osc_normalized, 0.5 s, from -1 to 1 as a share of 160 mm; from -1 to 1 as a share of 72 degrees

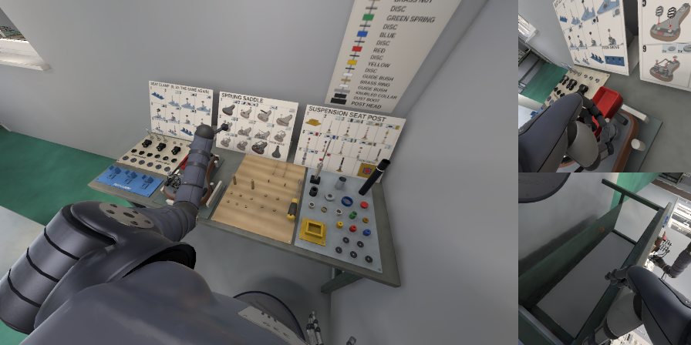R 229 -164 702, 95 -2 -30, -5 98 -22, 96, tips 15 -12 123, 21 106 124, 4 106 125, -13 107 122, -28 104 102. L 514 592 862, 2 0 -100, -26 -96 0, 0, tips 17 -36 107, 18 -57 108, 6 -44 74, -10 -40 66, -21 -39 60. Head 32 49. Camera 117 40 1449, 56 35 -75, 52 -85 0

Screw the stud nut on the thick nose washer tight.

[0.000, 0.000, 0.000, 0.000, 0.000, 0.000, -1.00, 0.000, 0.000, 0.000, 0.000, 0.000, 0.000, 0.000, 0.000, 0.000, 0.000, 0.000, 0.000, 0.000, 0.000, 0.000, 0.018, 0.009, -0.002, -0.001, 0.003, -0.587, 1.00, 0.004, 0.002, -0.015, 0.006, 0.010, -0.016, 0.005, 0.001, -0.021, 0.000, 0.000, -0.026, 0.002, -0.002, -0.020, 0.000, 0.000]
